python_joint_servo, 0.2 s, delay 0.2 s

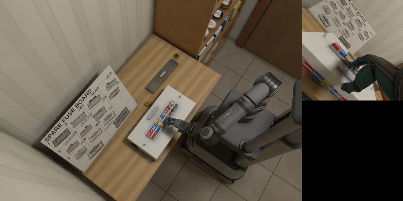R joints -54 4 21 107 -56 68 97, 302 344 86, 23 -4 -97, 97 -1 23, 46, tips 12 9 105, 20 68 105, 6 68 105. Torso joints 365. Base. Camera 218 705 1290, 19 -31 -93, -81 -58 3
arm.servo_j([-0.936, 0.068, 0.371, 1.875, -0.974, 1.184, 1.687])
arm.gripper.move(0.046)
arm.move_thumb(0.012, 0.009, 0.105)
arm.move_index(0.020, 0.068, 0.105)
arm.move_middle(0.006, 0.068, 0.105)
torso.move(0.365)
base.move(0.000, 0.000, 0.000)

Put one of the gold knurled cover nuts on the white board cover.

arm.servo_j([-0.932, 0.047, 0.373, 1.821, -0.942, 1.225, 1.621])
arm.gripper.move(0.047)
